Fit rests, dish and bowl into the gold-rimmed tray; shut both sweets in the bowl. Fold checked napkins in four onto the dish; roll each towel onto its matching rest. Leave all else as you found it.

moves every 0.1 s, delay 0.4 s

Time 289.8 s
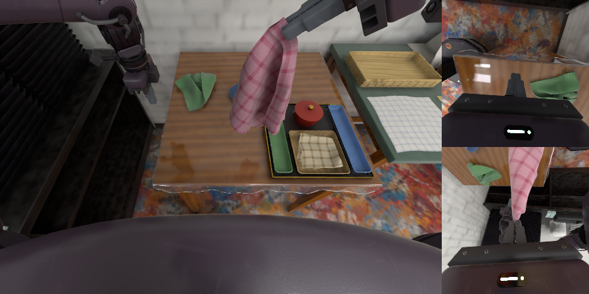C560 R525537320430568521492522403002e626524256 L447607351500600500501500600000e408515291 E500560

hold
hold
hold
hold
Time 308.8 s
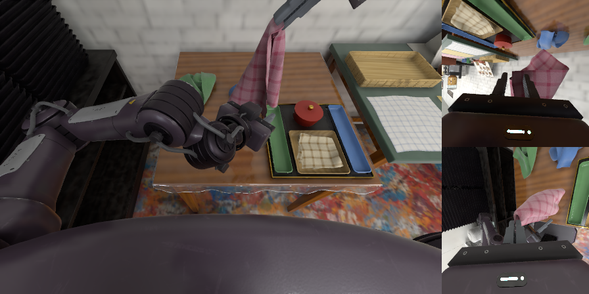C560 R525539330438578509579562503002e614508262 L529586323558542570423500564034e419576302 E500560

hold
hold
L499499499
L499500499
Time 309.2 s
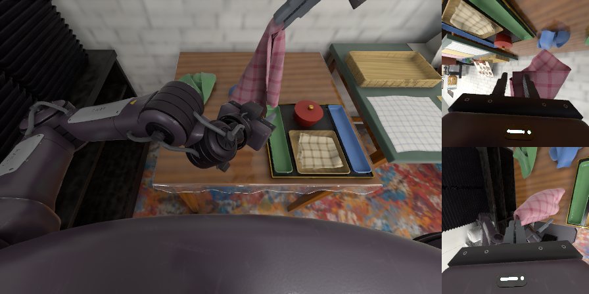C560 R525539330438578509578562503002e614508262 L530586323558542569424500564034e419575302 E500560

hold
hold
hold
L499498499500500500495
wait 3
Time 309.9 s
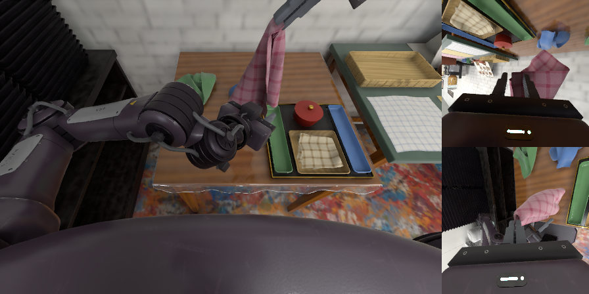C560 R525539330438578509578562503002e614508262 L530586324558542569424500564034e418575302 E500560

L499499498500500500495
hold
L499499499500500500495
hold
